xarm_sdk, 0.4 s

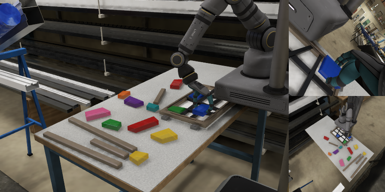R 174 281 58, 0 1 -100, -100 2 0, 43, tips 13 11 104, 18 66 105, 3 67 105. Base. Camera -335 1242 575, 59 -70 -39, -77 -63 -4
arm.set_servo_cartesian([174.3, 280.8, 58.2, -179.9, 0.4, -91.1])
arm.set_gripper_position(450)
arm.move_thumb(13.1, 11.1, 104.3)
arm.move_index(18.0, 66.0, 105.2)
arm.move_middle(3.4, 66.8, 105.4)
base.move(0.0, 0.0, 0.0)

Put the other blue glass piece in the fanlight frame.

arm.set_servo_cartesian([174.6, 280.8, 48.6, -179.9, -0.3, -91.1])
arm.set_gripper_position(292)
arm.move_thumb(13.9, 24.9, 102.3)
arm.move_index(17.7, 56.7, 104.0)
arm.move_middle(3.4, 61.5, 104.4)
base.move(0.2, 0.0, 0.0)
